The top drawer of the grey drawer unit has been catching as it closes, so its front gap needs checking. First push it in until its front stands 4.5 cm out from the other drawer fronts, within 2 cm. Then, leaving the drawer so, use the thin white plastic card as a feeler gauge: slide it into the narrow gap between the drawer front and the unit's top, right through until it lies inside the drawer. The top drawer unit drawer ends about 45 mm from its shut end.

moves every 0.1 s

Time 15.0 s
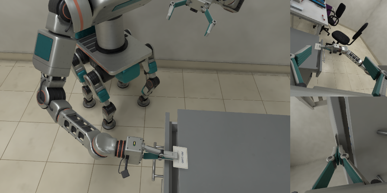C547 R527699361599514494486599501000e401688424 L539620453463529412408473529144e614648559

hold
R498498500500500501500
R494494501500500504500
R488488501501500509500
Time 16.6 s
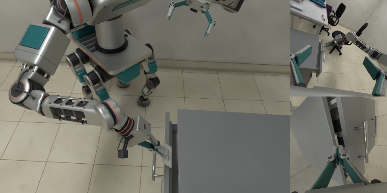C547 R517692362566575495425566505000e396656398 L539620453463529412408473529144e614648559

R499499500500500504500
R500500500
hold
hold
hold
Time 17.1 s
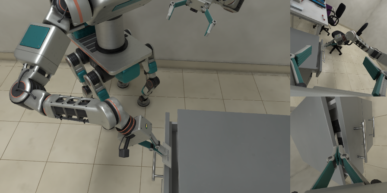C547 R516692362564577495424564505000e397655397 L540620453463529412408473529144e614648559

R504504500
R507509500
R511514500
R513516499
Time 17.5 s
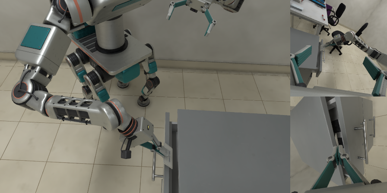C547 R518694362564577495424564504000e399657397 L540620453463529412408473529144e614648559

R514516499
R514515499
R511513499
R508510499
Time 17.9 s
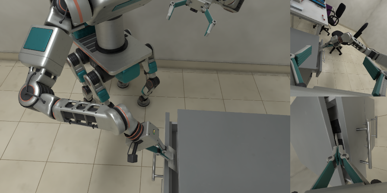C547 R523700362564577495424564504000e404660397 L539620453463529412408473529144e614648559

hold
hold
hold
hold
R500500500500500500510
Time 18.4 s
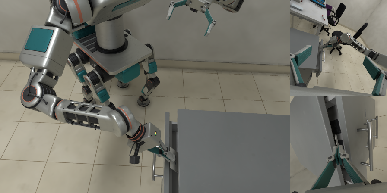C547 R524701362564577495424564504000e405660398 L539620453463529412408473529144e614648559

R500500500500500500507
hold
hold
R498498500
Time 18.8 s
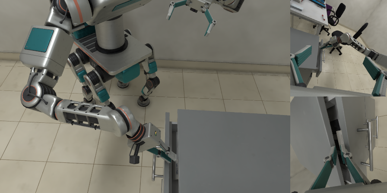C547 R524701362564577495424564504013e405660398 L539620453463529412408473529144e614648559

R495493501
R490487501
R485480501
R481474501
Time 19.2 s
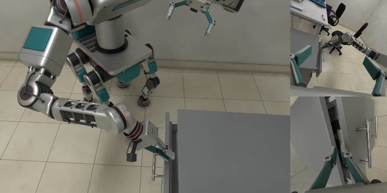C547 R521697362564576495424564504013e402658397 L539620453463529412408473529144e614648559

R477467501
R476464502
R477465502
R480470502
